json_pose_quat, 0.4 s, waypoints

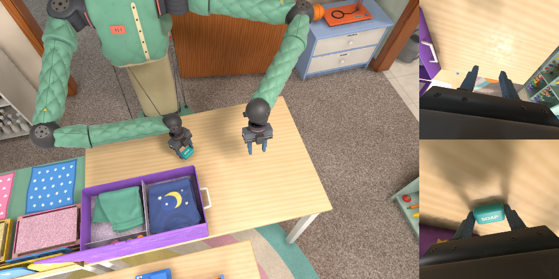R 605 148 803, 19 15 -97, -63 78 0, 63. L 772 442 993, 25 0 -97, 0 100 0, 47. Base. Camera 1317 193 2048, -52 6 -85, 19 98 -5
{"right": {"position": [0.605, 0.148, 0.803], "rotation": [0.116, -0.329, 0.936, 0.040], "gripper": 0.063}, "left": {"position": [0.772, 0.442, 0.993], "rotation": [0.125, -0.001, 0.992, -0.001], "gripper": 0.047}, "base": [0.000, 0.000, 0.000]}

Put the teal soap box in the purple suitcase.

{"right": {"position": [0.605, 0.148, 0.813], "rotation": [0.117, -0.329, 0.936, 0.041], "gripper": 0.057}}
